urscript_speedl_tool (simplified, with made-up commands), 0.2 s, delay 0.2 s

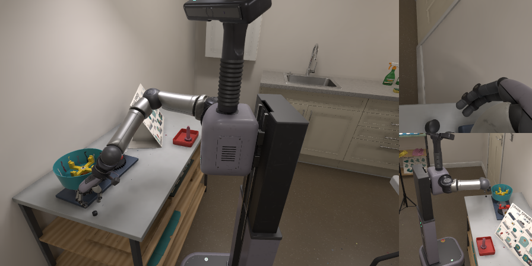R -381 625 597, 1 100 1, -91 1 -42, 31, tips 13 18 104, 20 61 105, 6 61 105, -8 33 56. Base. Camera 688, 2 47 88, 100 -3 0

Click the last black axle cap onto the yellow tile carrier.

speedl(in_tool([0.000, 0.000, 0.000, 0.00, 0.00, 0.00]), a=5)
rq_move(156)
set_thumb([0.000, 0.000, 0.000])
set_index([0.000, 0.000, 0.000])
set_middle([0.000, 0.000, 0.000])
set_ring([0.000, 0.000, 0.000])
set_base([0.000, 0.000, 0.00])
